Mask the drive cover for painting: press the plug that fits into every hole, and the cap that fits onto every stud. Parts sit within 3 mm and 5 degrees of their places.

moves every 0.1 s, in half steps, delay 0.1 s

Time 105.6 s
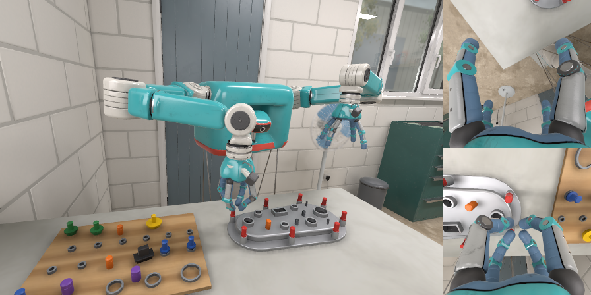C516 R505565368501600499414501550016t500484621i514500621m500514621r486500621e432503388 L602537427500600501413501450126t500573623i573500623m500427623r427500623e652495479

R392496497
R390496497
R390496497
R390498497
R392498499502502500500
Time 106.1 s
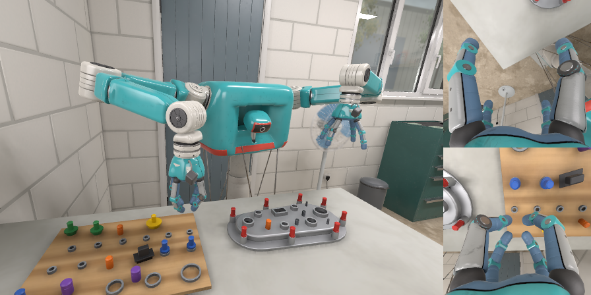C516 R476565366501600499414502550025t500481623i519500623m500519623r480500623e413493405 L602537427500600501413501450126t500573623i573500623m500427623r427500623e652495479

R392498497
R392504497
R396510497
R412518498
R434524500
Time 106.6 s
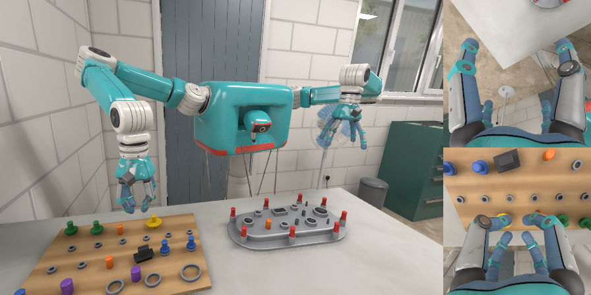C516 R448567365502600500414501551025t500481623i520500623m500519623r480500623e406484418 L602537427500600501413501450126t500573623i573500623m500427623r427500623e652495479

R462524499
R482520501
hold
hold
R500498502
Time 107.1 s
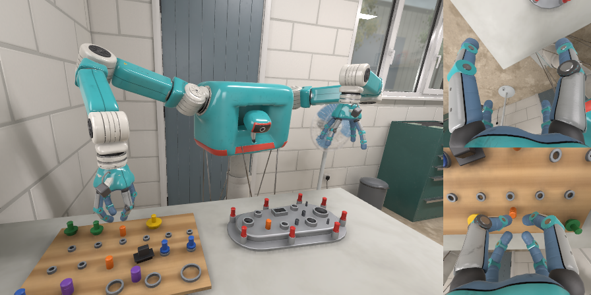C516 R441573365502600500414501551025t500481623i520500623m500519623r480500623e405484419 L602537427500600501413501450126t500573623i573500623m500427623r427500623e652495479

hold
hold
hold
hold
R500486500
